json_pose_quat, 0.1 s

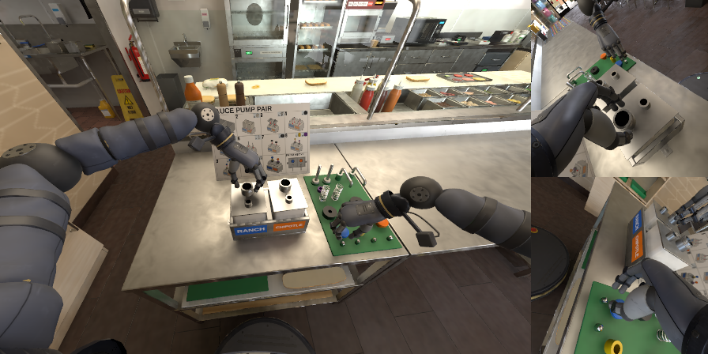R 399 -222 64, -1 0 -100, 8 100 0, 19, tips 15 29 125, 24 64 125, 6 64 125, -10 40 66, -22 39 60. L 494 82 163, -17 1 -99, 9 100 -1, 45, tips 15 -17 124, 23 -76 126, 6 -77 125, -10 -42 63, -22 -40 57. Base. Camera 132 4 563, 71 4 -71, 6 -100 0
{"right": {"position": [0.399, -0.222, 0.064], "rotation": [0.002, -0.040, -0.999, 0.001], "gripper": 0.019, "thumb": [0.015, 0.029, 0.125], "index": [0.024, 0.064, 0.125], "middle": [0.006, 0.064, 0.125], "ring": [-0.010, 0.040, 0.066], "little": [-0.022, 0.039, 0.060]}, "left": {"position": [0.494, 0.082, 0.163], "rotation": [0.086, -0.045, -0.995, -0.001], "gripper": 0.045, "thumb": [0.015, -0.017, 0.124], "index": [0.023, -0.076, 0.126], "middle": [0.006, -0.077, 0.125], "ring": [-0.010, -0.042, 0.063], "little": [-0.022, -0.040, 0.057]}, "base": [0.000, 0.000, 0.000]}

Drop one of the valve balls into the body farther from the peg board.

{"right": {"position": [0.399, -0.223, 0.058], "rotation": [0.001, -0.040, -0.999, 0.001], "ring": [-0.010, 0.040, 0.067]}, "left": {"position": [0.491, 0.098, 0.190], "rotation": [0.080, -0.039, -0.996, -0.001], "gripper": 0.044, "ring": [-0.010, -0.041, 0.064], "little": [-0.021, -0.039, 0.059]}}
